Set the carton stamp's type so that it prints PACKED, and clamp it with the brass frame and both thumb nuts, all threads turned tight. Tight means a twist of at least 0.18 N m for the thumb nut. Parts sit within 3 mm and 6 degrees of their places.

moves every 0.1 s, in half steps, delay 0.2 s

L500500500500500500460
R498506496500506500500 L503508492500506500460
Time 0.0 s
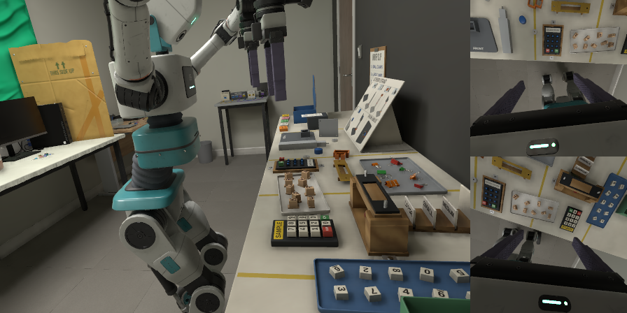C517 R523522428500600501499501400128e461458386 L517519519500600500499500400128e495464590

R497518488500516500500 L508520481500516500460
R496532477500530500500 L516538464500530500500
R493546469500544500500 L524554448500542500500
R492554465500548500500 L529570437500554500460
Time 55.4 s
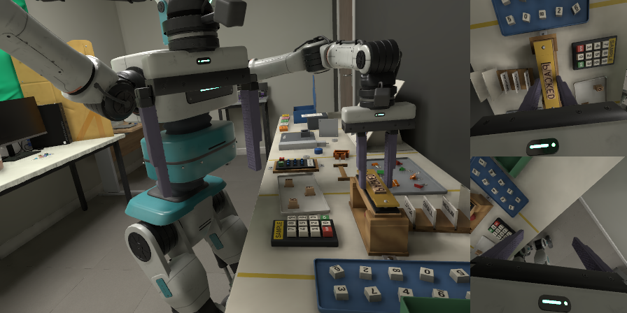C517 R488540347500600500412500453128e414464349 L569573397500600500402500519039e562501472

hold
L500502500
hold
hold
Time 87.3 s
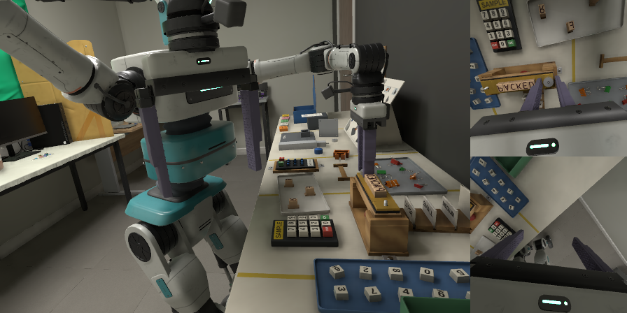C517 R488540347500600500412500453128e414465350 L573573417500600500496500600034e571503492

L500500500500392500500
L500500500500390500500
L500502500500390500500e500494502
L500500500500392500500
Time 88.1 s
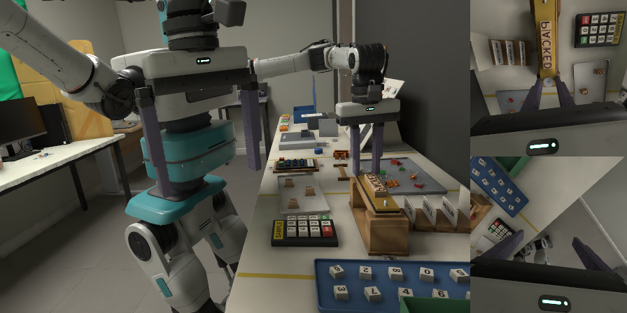C517 R488540347500600500412500453128e414464349 L573573417500600500402500478034e571501493

L500500500500400500479e498490496
L500500500500438500500
L500498500500488500500
L500500502500546500500
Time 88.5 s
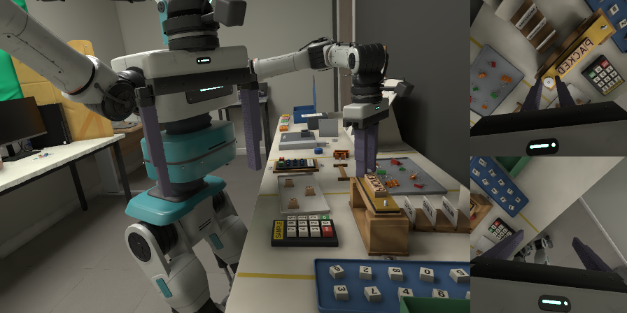C517 R488540347500600500412500453128e414464349 L573573417500600500430500429024e571499492

L500500502500588500500
L500500500500604500500
L500500500502608500500e500504500
L500500502502608500500
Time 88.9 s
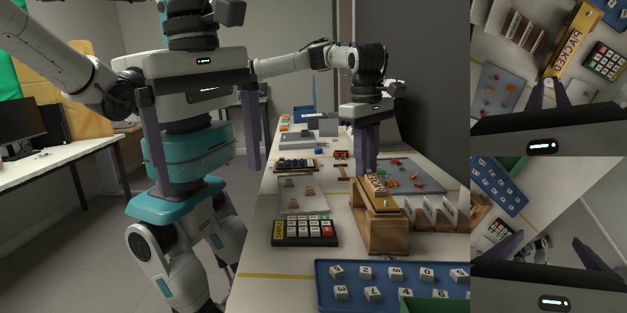C517 R488540347500600500412500453128e414464349 L573573417500600500401500484024e571501493

L500500502500608500500
L500500502500608500500e500502498
L500500500502608500500
L500500500502608500500
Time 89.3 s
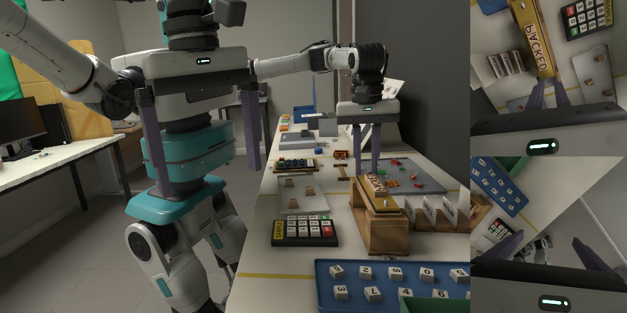C517 R488540347500600500412500453128e414464349 L573573417500600500415500553024e571502493

L500500500500608500500e500502498
L500500502500608500500
L500500500500608500500
L500500500500608500500e500502498
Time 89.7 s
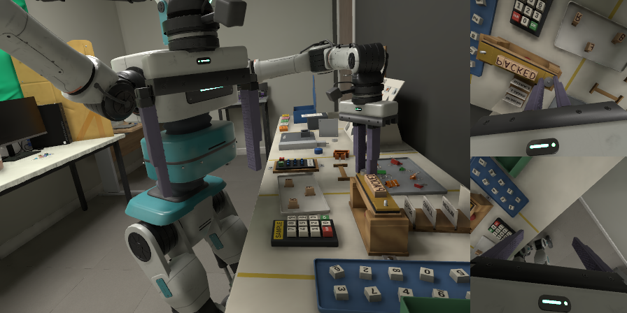C517 R488540347500600500412500453128e414464349 L573573417500600500490500600024e571502492

L500500500500608500500
L500500500500608500500
L500500502500610502500e500500498
L500500502502610500500
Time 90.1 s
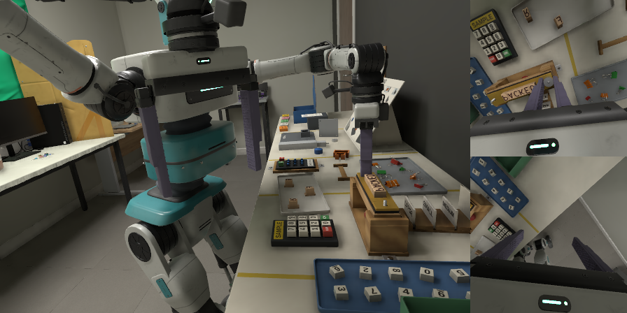C517 R488540347500600500412500453128e414465349 L573573417500600500565500576025e571504493

L500500500500602500510
L500500500500568500509
L500500500500528500500
hold
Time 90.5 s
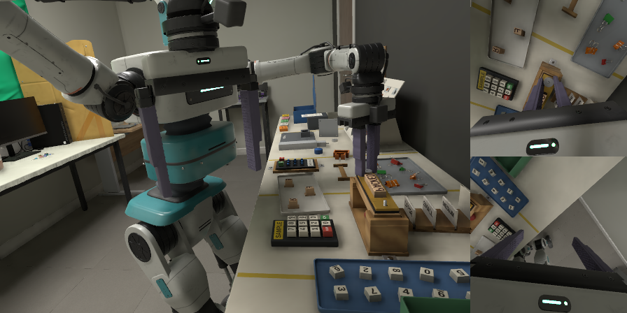C517 R488540347500600500412500453128e414465350 L573573418500600500597500526035e571504493

hold
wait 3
L500484500500500500506
L500466502
L502466516500490500500
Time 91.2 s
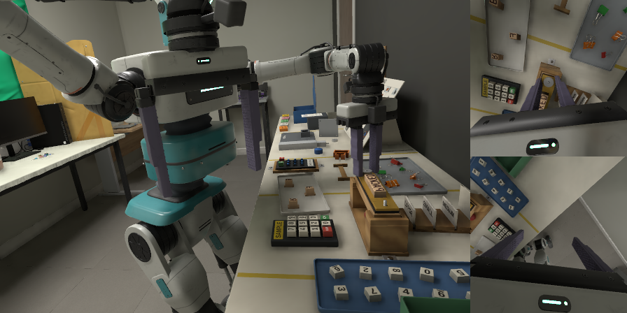C517 R488540347500600500412500453128e414465350 L573573418500600500597500525034e571504493

L506476535500474500500e506482533
L514484560500456500500e510482557
L517488582500440500500
L521492603500424500500
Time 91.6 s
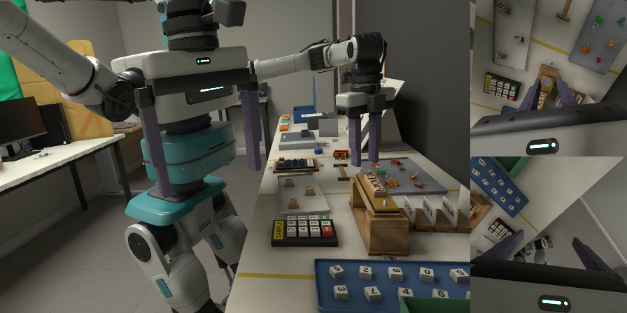C517 R488540347500600500412500453128e414465349 L574566423500600500593500538040e572500500

L526496615500414502500
L525498621500410502500
L525500623502408500500e482500613
L525500623502408500500e472498610
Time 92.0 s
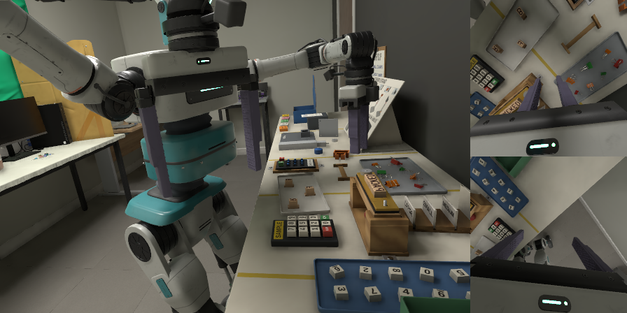C517 R488540347500600500412500453128e414465349 L579565446500600499556500583040e572500525

L525500623502410502500e464506605
L525500623502410502500e457510600
L525500621502410500500
L525500621502410500500
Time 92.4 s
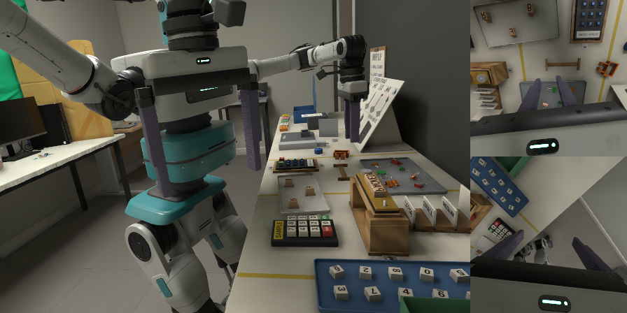C517 R488540347500600500412500453128e414464349 L584565473500600500490500600040e565501549

L527500622502410500500
L527500624502410500500
L525500623502408500500
L525500623502408500500
